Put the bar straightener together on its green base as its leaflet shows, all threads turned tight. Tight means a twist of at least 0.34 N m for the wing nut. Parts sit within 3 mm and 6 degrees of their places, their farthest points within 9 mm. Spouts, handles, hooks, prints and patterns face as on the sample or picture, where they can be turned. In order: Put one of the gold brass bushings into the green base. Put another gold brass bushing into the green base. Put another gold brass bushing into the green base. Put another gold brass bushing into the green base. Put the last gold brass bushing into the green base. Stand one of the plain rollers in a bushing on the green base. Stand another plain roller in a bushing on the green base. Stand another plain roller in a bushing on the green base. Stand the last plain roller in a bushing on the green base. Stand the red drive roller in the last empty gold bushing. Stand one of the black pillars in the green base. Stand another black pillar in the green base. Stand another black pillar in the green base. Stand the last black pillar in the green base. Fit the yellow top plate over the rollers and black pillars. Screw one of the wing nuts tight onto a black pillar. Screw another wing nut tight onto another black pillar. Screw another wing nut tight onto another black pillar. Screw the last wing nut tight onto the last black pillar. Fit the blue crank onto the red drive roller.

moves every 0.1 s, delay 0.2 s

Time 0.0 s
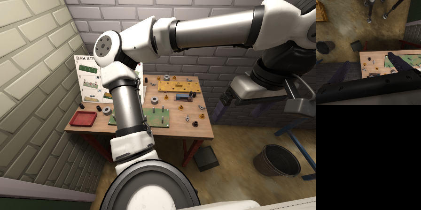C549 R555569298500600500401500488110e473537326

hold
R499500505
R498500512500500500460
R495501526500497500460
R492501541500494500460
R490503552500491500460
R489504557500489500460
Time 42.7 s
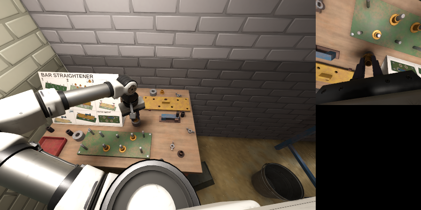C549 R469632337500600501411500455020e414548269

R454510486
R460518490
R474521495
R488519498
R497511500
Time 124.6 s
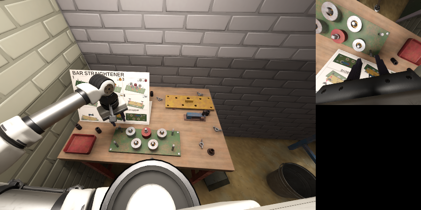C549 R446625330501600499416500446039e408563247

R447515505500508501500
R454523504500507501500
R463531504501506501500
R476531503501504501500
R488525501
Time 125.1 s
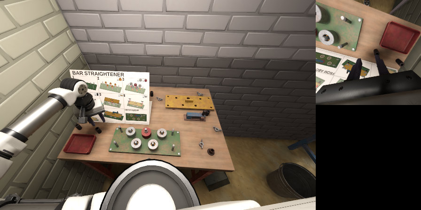C549 R420633332501600499410500457039e408569244

R496515501500501500500
R500507500
hold
hold
hold
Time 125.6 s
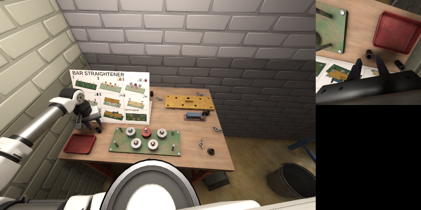C549 R416642333501600500408500460039e407573244

R499505500
R498511499
R498519499
R499522500
R500520500
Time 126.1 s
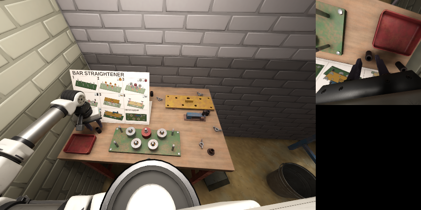C549 R415645332500600500408500460039e407574244

R500514500
R501508500
R501503500
hold
R500499500500500500461
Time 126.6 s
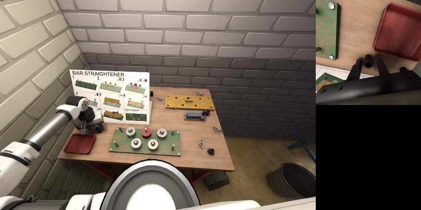C549 R415653332500600500408500460039e407578244

hold
R500500500
hold
hold
hold
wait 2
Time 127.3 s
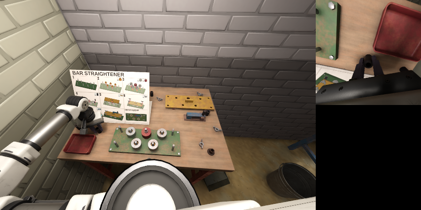C549 R415652332500600500408500460022e407578244

hold
hold
R499501500
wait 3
R500494500
R500485500
R502469499
R505456497e501479496
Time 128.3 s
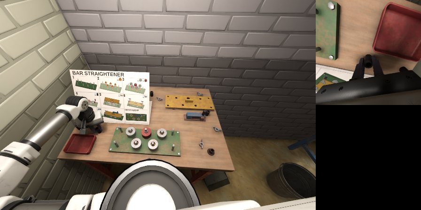C549 R415652332500600500408500460022e407578244

R511449493e502476492
R518451488e503475489
R528460480e504478484
R537471474e504485481
R544486470e504491479
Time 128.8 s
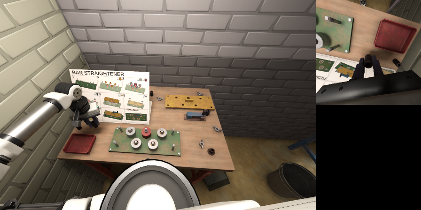C549 R419631330500600500408500460022e408567240

R546497468
R545508469
R539513473
R526516483
R513516491
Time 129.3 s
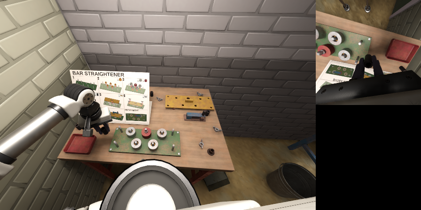C549 R440625315500600500408500460022e410563230

R505510497
hold
hold
hold
R499504499500500500504
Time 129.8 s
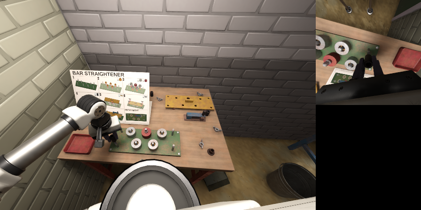C549 R448630310500600500408500460022e410565229

R499508498
R499509498
R500508499
R500512500
R500517500
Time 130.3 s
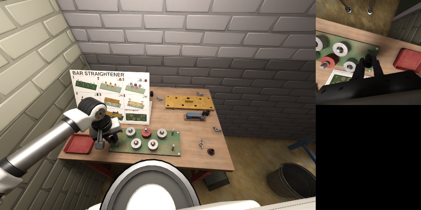C549 R447633310500600500408500460022e410566228

R500523500
R500527500
R500525500
R500520500
R500513500
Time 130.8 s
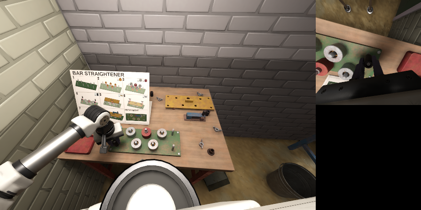C549 R447644310500600499408500460022e409571229

R500508500
R500504500
hold
hold
R500502500500500500511
hold
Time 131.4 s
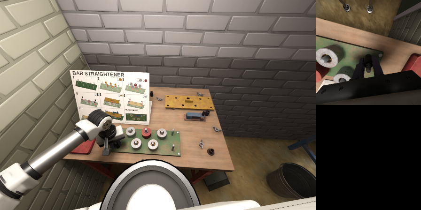C549 R447649310500600500408500460022e409574230

hold
hold
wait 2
R500496500
R500490500
R499479500e501492497
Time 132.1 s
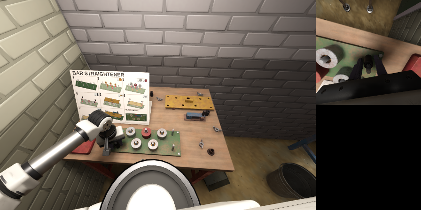C549 R447650310500600500408500460033e409574230

R498466500e502487496
R491460504499498500514e502480498
R481461509499495500500e502480500
R468468515500492500500
R458477519500490500500
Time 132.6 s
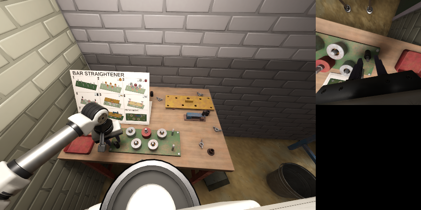C549 R446637310500600500409500459033e410568228

R452485522500489500500
R450491523500488500500
R449495523500488500500
R449499523500489501500
R449502523500489501500
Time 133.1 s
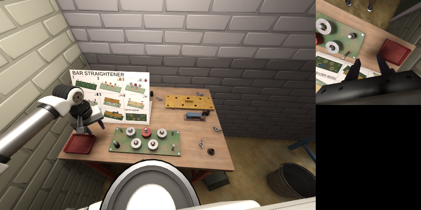C549 R425625320501600499417500444047e410563231

R449505523501489501500
R450509523501489501500
R451516522500488501500
R457524520500489501500
R466532516500491501500
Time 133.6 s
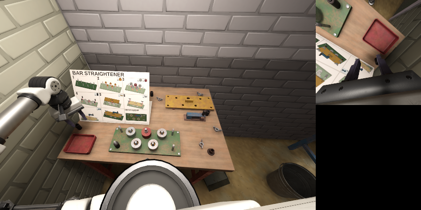C549 R400626331501600500430500429047e408565242

R478533510501494501500
R489527505
R496517502500499501500
hold
hold
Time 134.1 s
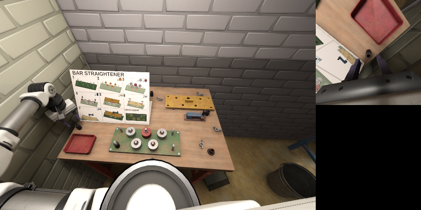C549 R385640338501600500440500420047e407573251

hold
hold
R501505500
R501512500
R501520500
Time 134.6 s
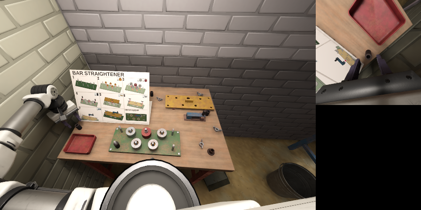C549 R384642338500600499441499420047e407574252

R500523500
R500520500
R500514500
R500508500
hold
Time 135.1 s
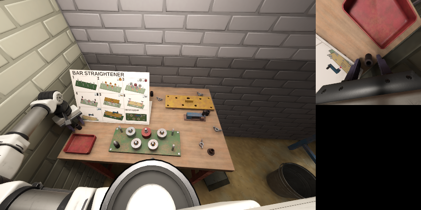C549 R385652338500600499440499420047e407579252

hold
R500499500500500500460
R500499500500500500460
R500500500500500500460
hold
R500500500500500500460
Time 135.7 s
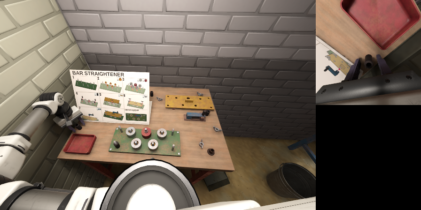C549 R385653338500600499440500420047e407579252

R500500500500500500471
hold
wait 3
R500493500
R500483500
R503468499
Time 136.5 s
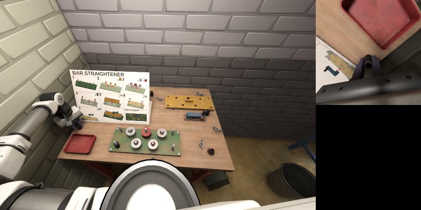C549 R385653338500600499440500420022e407579252

R508456499
R517450498
R527452497
R538461495500500499500
R547470494
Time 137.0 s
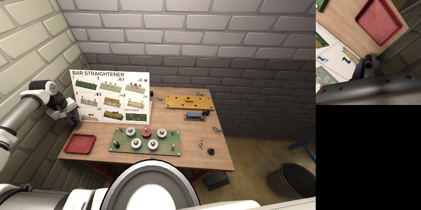C549 R389634337500600500441499420022e407570250

R553480494
R556488494
R558496493e501496497
R559500493e500499500
R559504493
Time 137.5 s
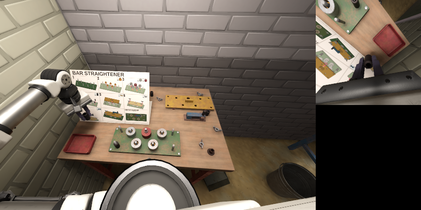C549 R414622334500600500441500420022e409561245

R558507494
R554512494
R547516495
R531518496
R516516498
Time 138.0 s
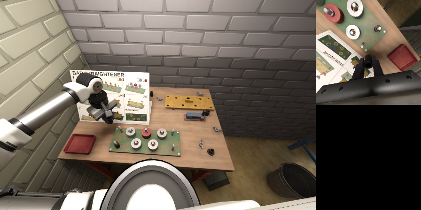C549 R443625331500600500441500420022e409560247

R505510499
hold
hold
hold
R499504501500500500504
R499507501
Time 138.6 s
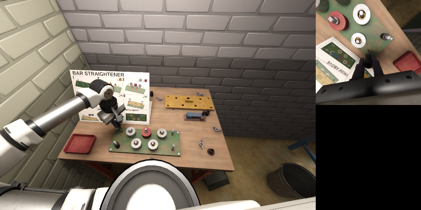C549 R449631330500600500440500420022e408563250

R499509501
R500509500
R500513500
R500518500
R500523500
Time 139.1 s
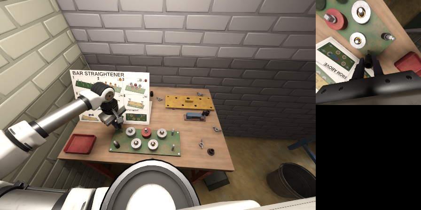C549 R449635331500600500440500420022e408565251

R500526500
R500525500
R500520500
R500513500
R500507500
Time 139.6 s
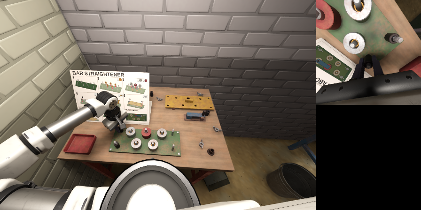C549 R449647331500600500441500420022e408570252

R500503500
hold
hold
R500502500500500499511
hold
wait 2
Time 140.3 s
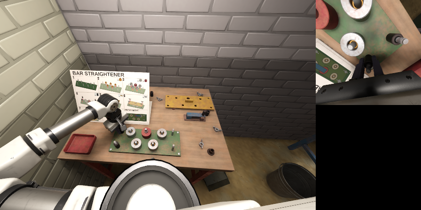C549 R449649331500600500441500420023e407572253

R500496500
R500488500
R500477500
R500464500
R503459501500501500514
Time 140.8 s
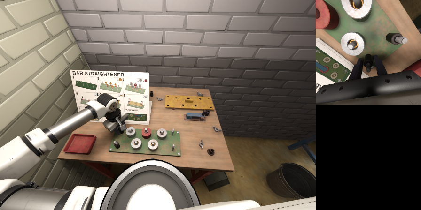C549 R449648331501600500441500420033e407571252

R510464502500502500500
R523474505500505500500e503490516
R538482510500508500500
R550488513499511500500
R554492514500512500500
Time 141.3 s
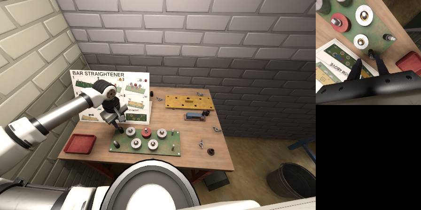C549 R453631332501600500438501422046e408562254

R556494514500513500500
R556496513500513500500
R557497514500513500500
R556498514500513500500
R556499514500513500500
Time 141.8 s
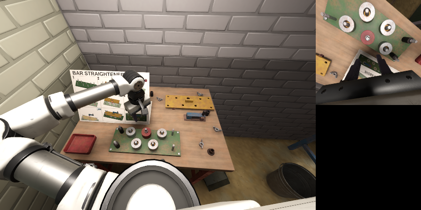C549 R480626338500600500423500436047e414560278

R556499514500513499500
R557499514500513499500
R556500514501513499500
R556501514501513500500
R556500515501513500500
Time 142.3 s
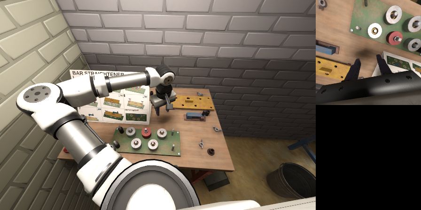C549 R509625346500600499410500456047e429559305

R557501515500513500500
R556502514500513499500
R556503514500513499500
R556503514501513499500
R557504514501513500500
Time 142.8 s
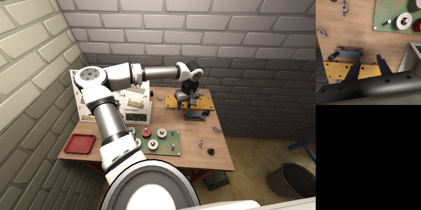C549 R538626353500600499402500478047e453560325

R556506515501513500500
R554509514500513500500
R551513513500512499500
R541519510501509499500
R525526507501506499500
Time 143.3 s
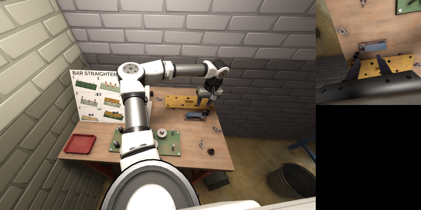C549 R567629360500600499400500501047e480564336

R510528504
R502524502
R500516501501500500500
R500507500
hold
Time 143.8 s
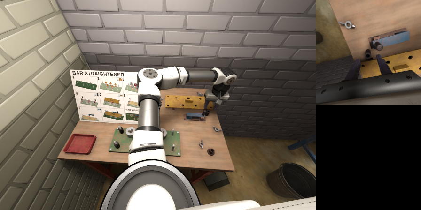C549 R579641363500600500401500511047e493572338

hold
R500505500
R501511500
R501519500
R501523500
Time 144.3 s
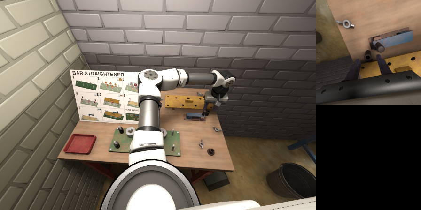C549 R579644363500600500401500511047e493572338

R500520500499501500500
R500515500
R501507500
hold
hold
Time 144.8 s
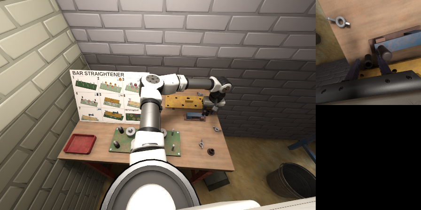C549 R579653363500600499401500511047e494577338

R500500500500500500460
R499500500500500500460
R500500500500500500460
R500500500500500500463
hold
hold
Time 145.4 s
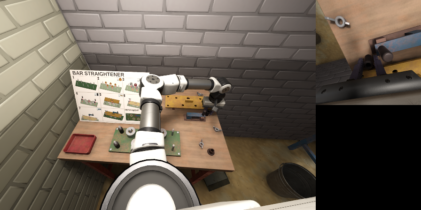C549 R579653363500600499401500511023e494577338

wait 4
R500493500
R500484500
R500468500
R499456500
R495451497
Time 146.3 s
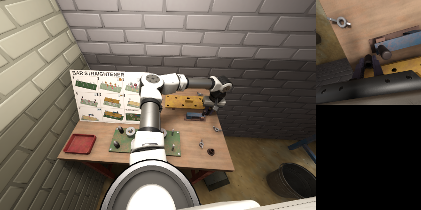C549 R579650363500600499401500511022e494576338

R488454493
R476462485
R464470477
R456480473
R453487471
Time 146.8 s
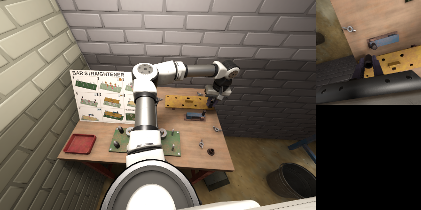C549 R572627359500600500401500512022e482562336

R452493470
R451497469e449498480
R451500468e450501477
R451502468
R451505469
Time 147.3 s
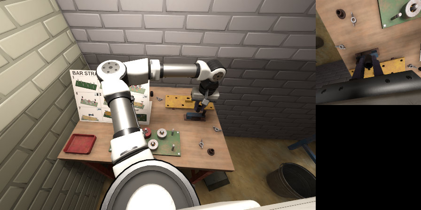C549 R551621345501600500401501512022e462559329

R452507470
R455513472
R461517475
R474518483
R487515491
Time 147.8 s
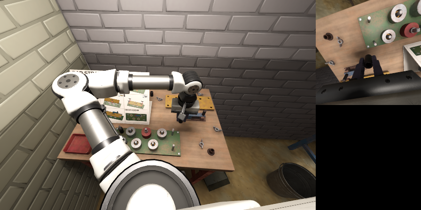C549 R525625329501600500401501512022e434561310

R496509497
R499504500
hold
hold
R502503501500500500504
